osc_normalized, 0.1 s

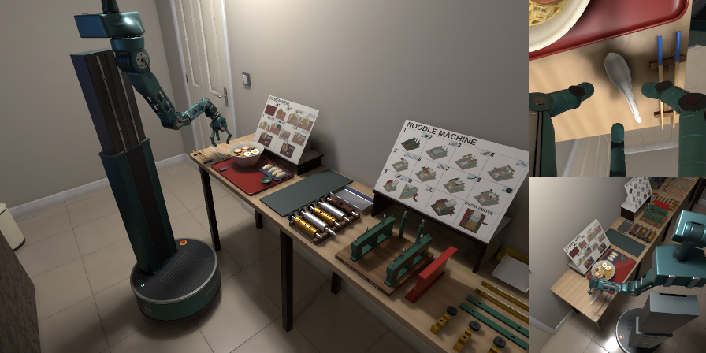R 158 444 106, -7 6 -100, -95 -29 5, 68, tips 0 -42 152, 37 21 152, -37 21 152. Base. Camera 1129 -994 836, -37 78 -50, 91 41 -5

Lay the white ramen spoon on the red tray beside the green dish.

[0.017, -0.001, -0.046, -0.024, -0.025, -0.031, 0.08, 0.000, 0.000, 0.000, 0.000, 0.000, 0.000, 0.000, 0.000, 0.000, 0.000, 0.000, 0.000]
